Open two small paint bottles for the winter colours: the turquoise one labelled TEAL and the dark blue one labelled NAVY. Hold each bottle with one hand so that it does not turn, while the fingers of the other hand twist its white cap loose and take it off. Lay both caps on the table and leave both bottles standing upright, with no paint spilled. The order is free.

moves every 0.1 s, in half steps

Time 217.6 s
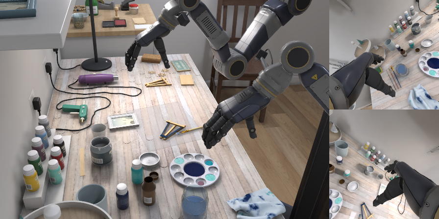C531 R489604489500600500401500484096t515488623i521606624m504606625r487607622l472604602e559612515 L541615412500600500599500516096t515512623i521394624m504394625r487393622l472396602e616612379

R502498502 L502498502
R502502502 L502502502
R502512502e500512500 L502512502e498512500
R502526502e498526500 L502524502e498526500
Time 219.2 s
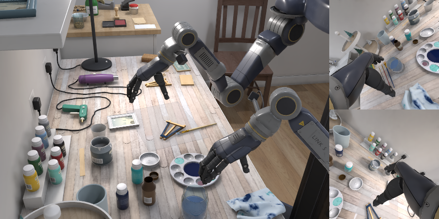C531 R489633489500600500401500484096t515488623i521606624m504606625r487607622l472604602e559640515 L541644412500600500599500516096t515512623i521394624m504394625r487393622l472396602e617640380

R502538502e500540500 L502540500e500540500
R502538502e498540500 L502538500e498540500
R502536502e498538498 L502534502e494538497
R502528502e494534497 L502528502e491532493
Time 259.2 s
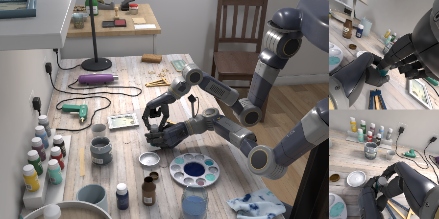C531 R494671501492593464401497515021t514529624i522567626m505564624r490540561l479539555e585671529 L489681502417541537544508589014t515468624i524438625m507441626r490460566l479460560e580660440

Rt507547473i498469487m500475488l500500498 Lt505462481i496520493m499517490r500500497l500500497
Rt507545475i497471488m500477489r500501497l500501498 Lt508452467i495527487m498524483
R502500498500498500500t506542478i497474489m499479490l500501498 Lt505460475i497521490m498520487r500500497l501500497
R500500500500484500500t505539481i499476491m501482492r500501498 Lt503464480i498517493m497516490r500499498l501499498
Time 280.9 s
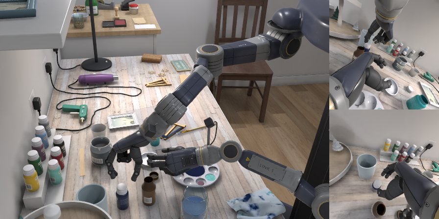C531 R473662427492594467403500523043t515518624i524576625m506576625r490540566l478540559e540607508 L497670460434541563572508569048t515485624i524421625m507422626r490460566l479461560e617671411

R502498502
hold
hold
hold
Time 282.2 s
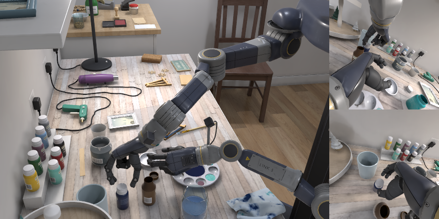C531 R472668425492594467403500524043t515518624i524576625m506576625r490540566l478540559e541610505 L497670460434541563572508569048t515485624i524421625m507422626r490460566l479461560e617671411

R499530490
R500514496
R502504502
hold
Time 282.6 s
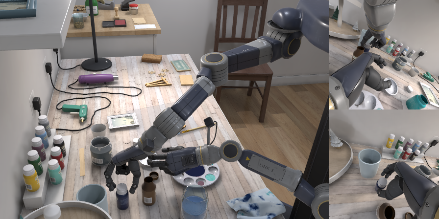C531 R472671424491594467403500524043t515518624i524576625m506576625r490540566l478540559e543612502 L497669460434541563572508569048t515485624i524421625m507422626r490460566l479461560e617671411

Rt500504500i499496500m500496500
Rt500512500i499489500m500488500
Rt501505500i499498500m500498500
Rt502520495i499491498m500491497r500500498l501500499
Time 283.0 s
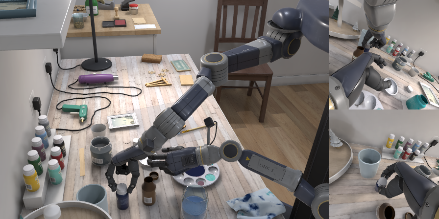C531 R472671424491594467403500524029t515525624i523570625m506570625r490540566l478540559e543612502 L497670460434541563572508569048t515485624i524421625m507422626r490460566l479461560e617671411

Rt500499500i500495500m500499500r500500501l501500500
Rt501516495i499490498m500490497r500500499l500500499
Rt503533487i498482495m499483494r500500497l500500498
Rt506546476i497478491m499478490r500500497
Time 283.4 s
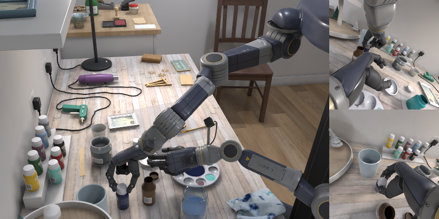C531 R472671424491594467403500524024t515528624i523567625m506567624r490540564l478540558e543612502 L497670460434541563572508569048t515485624i524421625m507422626r490460566l479461560e617671411

Rr500500497l501501498
Rt507545476i497476491m500478490r500500497l501501498
Rt506541479i498476491m500480491l501501498
Rt505534485i498480493m499483493r500500497l500500498
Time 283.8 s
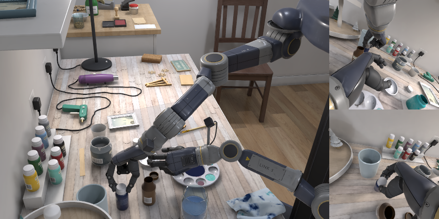C531 R472671424491594467403500524022t515529624i525567625m507566624r490540561l479541555e543612502 L497670460434541563572508569048t515485624i524421625m507422626r490460566l479461560e617671411

Rt504527489i498485495m499487495r500501497l500500498
R502496504t503520494i497489497m500491497l500500498
R503482512500502500500t503518495i498489497m500492498r500501497l500501498
R504468524500508500500t502517495l500501498
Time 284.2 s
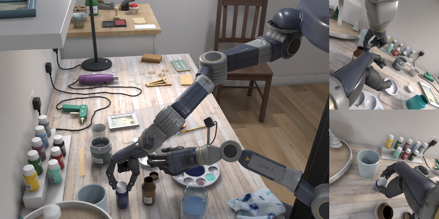C531 R472669425491594467403500526024t515528624i523568625m506566625r490541557l478541552e542611503 L497670460434541563572508569048t515485624i524421625m507422626r490460566l479461560e617671411

R503474553500516500500t502517495i499490497m500493497r500501498e477480550
R504488579500520500500t502520494i499489497m500492497
R505498593500524500500t503527490i498486496m500488495r500502499
R505498593498526500500t504535485i497481494m500484493
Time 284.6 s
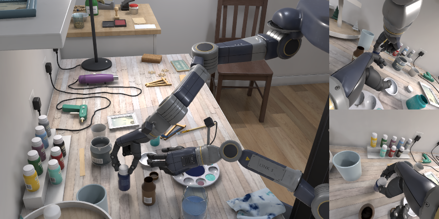C531 R472666442485594469409499541023t515528624i524567625m506566625r490543556l478542551e537609517 L497670460434541563572508569048t515485624i524421625m507422626r490460566l479461560e617672411

R505500591500524498500t505538483i497480493m500483493e486498565
R505500591500524498500i497478492m499482492e488494559
R505502587500522500500e492496560
R504508577500520500500t504534485i498480493m499484493e497504552 L498502502
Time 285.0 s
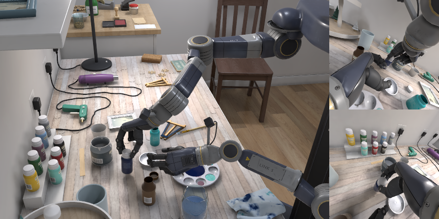C531 R472667461480594471417500556022t516529624i523568625m505565625r490543556l478542551e534608531 L497670460434541563572508569048t515485624i524421625m507422626r490460566l479461560e617672411

R503518549t504532487i498481494m501486494e499510528 L468508501
R502524520500504498500t503530488i498483494m501487495 L440514500
R501518506t503528490i498484495m501488496 L452510501500500502500
Rt502526491i498485496m500489496 L484502500
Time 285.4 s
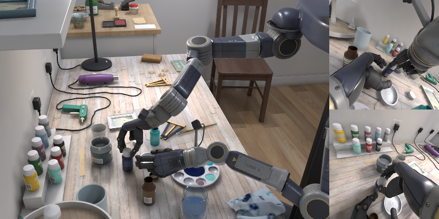C531 R472671465480594472419500559023t516528624i524567625m506565625r490543556l478542551e534610536 L487672461434541564572509569048t515485624i524421625m507422626r490460566l479461560e608669409

Rt502525491m500490496
Rt501523492i498486496
Rt501522493i499487496m500491497 L496500500
Rt501521493 L466512499
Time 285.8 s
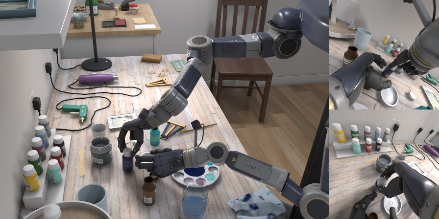C531 R473671466480594472419500559023t516528624i524567625m506566625r490543556l478542551e534610536 L487672460434540563572509569048t515485624i524421625m507422626r490460566l479461560e607669409

L436524500
Ri498488497 L430536515e431478511
Rt502524492i497487496m500490496 L441542530e439484526
Rt502526491i497485496m500489496 L458528538e450488533
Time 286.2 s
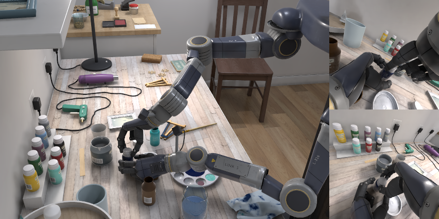C531 R472671465480594472419500559023t516528624i524567625m506566625r490543556l478542551e534610536 L473679463434540564572509569048t515485624i524421625m507422626r490460566l479461560e594665411

L472512535e461490528
Rt502527490m499488495 L486502523e476492516
Ri498485495 Le489496505
Rt502525491m499489495
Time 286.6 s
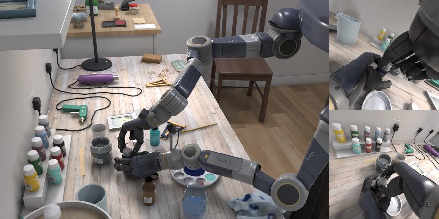C531 R473671466480594472419500559023t516528624i524567625m506565625r490543556l478542551e534610536 L469681468434540563572509569048t515485624i524421625m507422626r490460566l479461560e589664415

Rt502530488i498483494m500487494 Lt500496500i500504500m500505499
Rt505543478i497475491m500480491r499500501 Lt500495500i500505500
Rt505546476i497474490m499479490 Lm500505500
Rt506546475m499478490 Lt500496500i500504500m500504500
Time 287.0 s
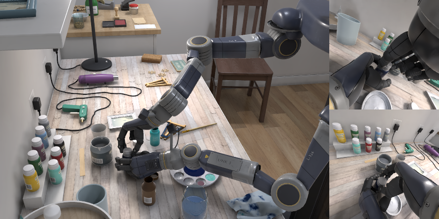C531 R473671466480594472419500559022t515529624i526567625m506565624r490543556l478542551e534610536 L469681468434540563572509569039t515481624i524426625m507427625r490460566l479461560e589664415

Ri495473489 Lt500496500i500504500m500504500
Lt500496500i500504500m500505500
Rt508543477i491476490m496479490r500500499 Lt499496500i500504500m500505500
Rt510538482i488481492m494482491 Lt499496500i500504500m499500500
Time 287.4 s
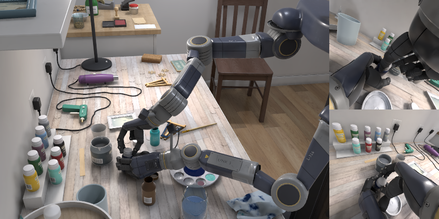C531 R473671466480594472419500559019t509530623i530563625m511566625r489543556l478542551e534610536 L469681468434540563572509569029t515476624i524431625m507431626r490460566l479461560e589664415

Rt513531487i490485494m494484493 Lt500496500i500504500m500499500
R502500500t514528490i494485495m496486495 Lt500496500i500504500
Rt511530489m499487495 Lt500495500i500504500
Rt506535485i496480493m499487495 Lt500495500i500499500
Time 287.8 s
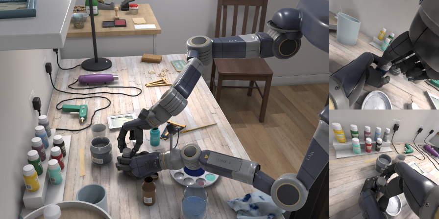C531 R472671466480594472419500559022t519528624i525567626m506563624r490543556l478542551e534610536 L469681468434541563572509569024t515471624i524435625m507430626r490460566l479461560e589664415

Lt500496500i500499500
Rt503536484i496478492 Lt500496500
Rt504540480i496475490m500485493 Lt500496500
Rt504542479i496474490m500484493 Lt500496500
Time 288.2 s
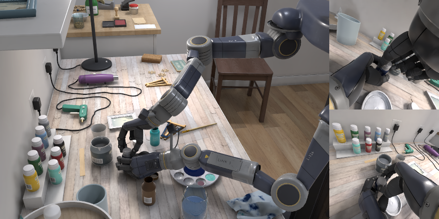C531 R472671466480594472419500559021t519529624i523568626m505563624r490543556l478542551e534610536 L469681468434540563572509569019t515466624i524433625m507430626r490460566l479461560e589664415

Rt504543477m500483492 Lt500496498i499503499m500503499
Rt504544477i498473489 Lt502479492i498512497m499512496r500500498l500499498
Rt503544477 Lt504470486i498517495m499517494r500500497l501500497
Lt504468483i498517494m499516493r500500497l501500497
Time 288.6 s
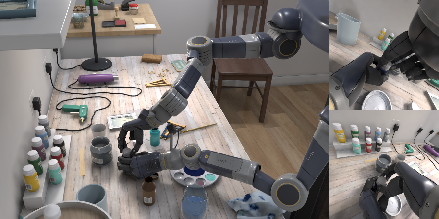C531 R473671466480594472419500559021t518529624i524567626m505563624r490543556l478542551e534610536 L469681468434541563572509569008t516460623i523438624m506437624r490459563l479461557e589664415

Rt502542479m500484493 Lt504467481i498517493m499515493r500500497l501500497
Rt502540480i496475490m500485493 Lt503468483i498515495r500499497
Rt503538482i496477491m500486494 Lt502470483l500500498
Rt504536484m501487495 Lm500511495r500499498l500500498
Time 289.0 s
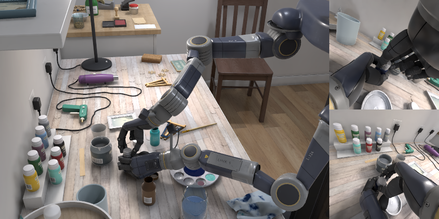C531 R473671465480594472419500559021t516529624i525567625m505563624r490543556l478542551e534610536 L469681468434541563572509569004t517459622i524440623m506439623r490457560l479461555e589664415

Ri496478492 Lt503466480i497517494m500513494r500499498l500500498
Rt502527490i497483495m500491497 Lt504460473i497521491m499517491l500499498
Rt500510498i499494499m499497499 Lt505459471i496522490m499517490r500500498
Rt499500500i500501500m499501500 Li495520491m499517490l500499499
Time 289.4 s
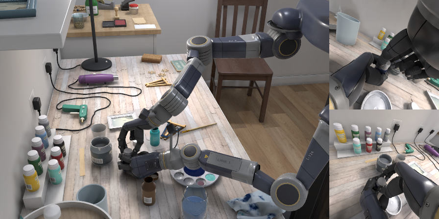C531 R473671465480594472419500559023t516526625i525566625m506563624r490543556l478542551e534610536 L469681468434541563572509569000t517457621i530444622m506440623r490455559l479460553e589664415

Rt500500499i500503500m499503500 Lt505461473i490515494l500499499
Rt500500499i500505500m500504500
Rt500499499i500506500m500505500 Lt504463475i494518492m497517490l500499499
Rt499497499i499505500m501506501r500498504l501498502 Lt503464476i497521491r499501499
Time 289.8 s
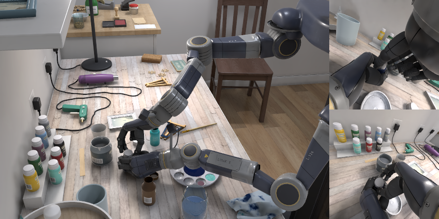C531 R473671465480594472419500559034t517521625i525572625m505567624r490543556l478542551e534610536 L469681468434541563572509569000t519455620i519440622m503440623r491455557l478459551e589663415

Rt498499499i499502500m501505501r500499503l501498505
R500498500m501504501r500498507l500499504 Lt501466478i500519492r499501499
R498498496t499501500r500500504l500499503 Li493514495m503518488
R499500494t500502500r500500504l500500502 Lt502462474m503519487
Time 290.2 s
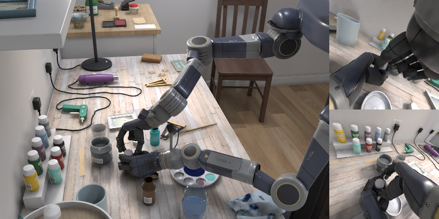C531 R472671465480594472419500559039t514518624i524573625m506572625r490541562l478539556e534610535 L469681468434541563572509569000t519456620i525443622m508442623r490456556l478459551e589663415

R498500496t501503500r500500502 Lt501462474i494515494m501517488
Rt501504500r500500502l501500502 Lt500463475i496519492m496513492
Rt502504500r500500502
Rt502505500l500500502 Lt500464476i494518493m499516490
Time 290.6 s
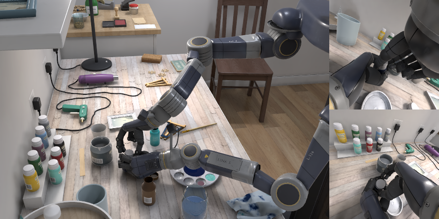C531 R472671465480594472419500559039t513518624i524573625m506572625r490541565l479539558e534610535 L469681468434541563572509569000t517456620i529445622m509442623r490455557l478458551e589663415

Rt503503500i500502500m500503500r500499501l500500502 Lt500471483i493512495m497512492r500501499
Rt504503500 Lt500490496i497504499m497505498r500500499
Lt501501500i501500500m499499500
Lt501502500i501499500m499498500
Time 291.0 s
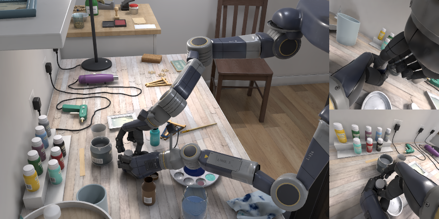C531 R472671465480594472419500559041t514518624i524575626m506575625r490540566l478539560e534610535 L469681468434541563572509569002t518458620i528441623m509440624r490455557l478458551e589663415

Rt503503500 L504500500t500503500i502499500m500497500
Rt503503500 Lt500503500i501498499m499497499
Rt503503500 Lt498518503i501487501m500488501r500501502l500500503
Rt503503500 Lt497520503i499484502m500485501r500502504l500501503
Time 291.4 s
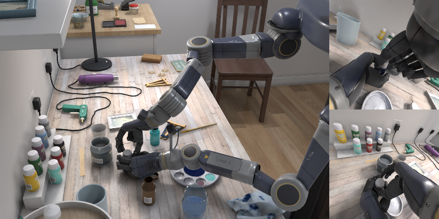C531 R472671465480594472419500559039t517520624i524575626m506575625r490540566l478539560e534610535 L469681468434541563572509569021t518468622i529432623m508431624r490456557l478459552e589664415

Lt497516503i496484502m498487501r500503507l501502506
R504498500t499499500 Li495496501m498497500r500502504l500501504
Rt498498500 Lt499503501i496502501m498502501l500500503
Lr500500502l500500502
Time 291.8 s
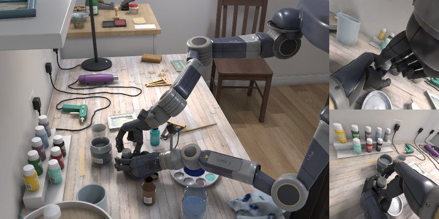C531 R472671465480594472419500559040t516520624i524575626m506575625r490540566l478539560e534610535 L469681468434540563572509569040t515480624i524425625m506425625r490458563l478460557e589664415

hold
Rt499499500
Lr500501501l500500501
Lr500501501
hold
Lr500501501l501501501
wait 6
R498498500 L500498500
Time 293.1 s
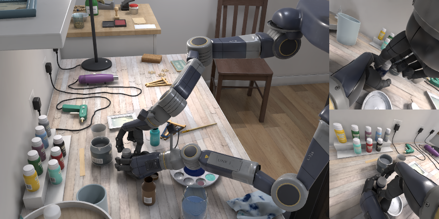C531 R472671465480594472419500559041t515519624i524575626m506575625r490540566l478539560e534610535 L469681468434540563572509569040t515481625i524426626m506426626r490460566l479461560e589664415

R496498498t500505500i500495500m500495500 L496498498t500496500i500505500m500505500
Rt500512500i500487500m500488500 Lt500495500i500506500
Rt500512500m500488500 Lt500495500i500506500m500506500
R502500502t501512497i499494498m500494498r500500499l501500499 Lt500495500i500506500m500506500
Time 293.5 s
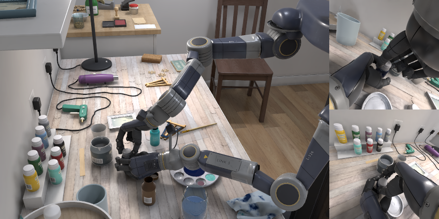C531 R471671464480594472419500559026t515525625i525566626m506567626r490540566l478539560e534610534 L468681468434540563572509569029t515476625i524432626m506432626r490460566l479461560e589663415

Rt503528489i498489495m499489494r500500497l501500497 Lt500495500i500506500m500505500
Rt505544478i497481492m499481490 Lt500495500i500506500m500506500
Rt505544476i497478491m499478489r500500497l501500497 Lt500495500i500506500m500506500
Rt505543477i496476491m499475488r500500497l501500497 Lt500495500i500502500m500506500
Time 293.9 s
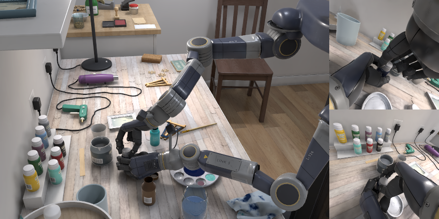C531 R471671465480594472419500559022t516530623i525565625m506568625r490540562l479539556e534610534 L468681468434540563572509569017t515470625i524438626m506438626r490460566l479461560e589663415

Lt500495499m500501499
Rr500500497l500500498 Lt502480493i498512496m500509495r500500499l500499499
Rr500501497l500500498 Lt505462481i496523491m499519490r500500497l500500497
Lt507452468i495529485m498526484l501500497
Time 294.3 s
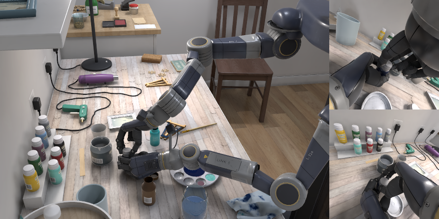C531 R471671464480594472419500559021t516530624i524564625m503567625r490540559l479539553e534610534 L468681468434541563572509569005t517464622i524443624m507444624r490460563l479461558e589663415

Rr500501498l500501498 Lt506455470m498523486r500500497l501500497
Lt506457472i495524488m498519488r500499498l501499497
L502496498t505458473i497521490r500499498
Rt504544476r500501499l500501499 Lr500499498l500500498
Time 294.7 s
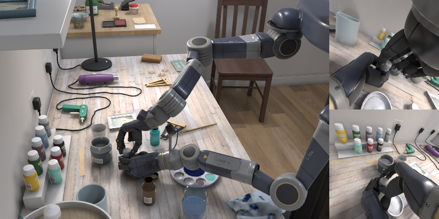C531 R472671464480594472419501558021t516530624i525564625m503567625r490541557l479540552e534610534 L468681468434541564572509569002t517462622i522445622m505446623r490457560l479460555e589663415

Lt505457472r499499498l500500498
hold
R501498506502498500500r499501499l500501499
R503498510502492502500 Lt505458473r500501499l500499498
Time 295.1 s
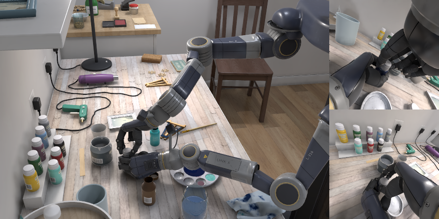C531 R472671464481594472418500557021t516530624i525564625m503567625r490542556l478542551e534610534 L468681468434541564572509569001t516462621i522445623m505446623r489455558l479460553e589663415

R501500510500478502500
R499500508500468500500
R497500508500462500500e500496538
R497500506500460500500t500544477r500501500
